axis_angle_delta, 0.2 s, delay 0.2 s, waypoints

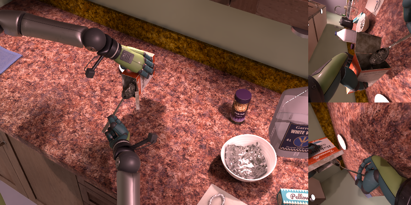R 520 136 127, -2 95 31, 44 29 -85, 0, tips 18 38 106, 20 52 108, 6 45 62, -10 43 56, -22 42 51. L 679 200 199, 50 27 -82, -49 87 -1, 51, tips 15 -7 125, 21 -72 125, 4 -73 126, -12 -73 122, -27 -73 109. Camera 199 -604 1023, 39 57 -72, 84 -55 1

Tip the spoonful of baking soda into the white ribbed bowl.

right position: -1.2 -0.7 0.6; rotation: 0.29 -0.96 0.04 0.1; thumb: 0.1 1.0 -0.5; index: 0.1 -0.9 -0.6; middle: 0.0 -0.1 0.1; ring: 0.0 -0.1 0.0; little: 0.1 -0.1 0.1
left position: 0.0 0.0 0.1; rotation: 0.64 -0.77 0.00 0.1; gripper: 3.6; thumb: 0.0 -2.5 -0.2; index: 0.0 1.4 -0.3; middle: 0.0 0.6 -0.2; ring: 0.0 0.3 -0.1; little: 0.0 0.0 0.0
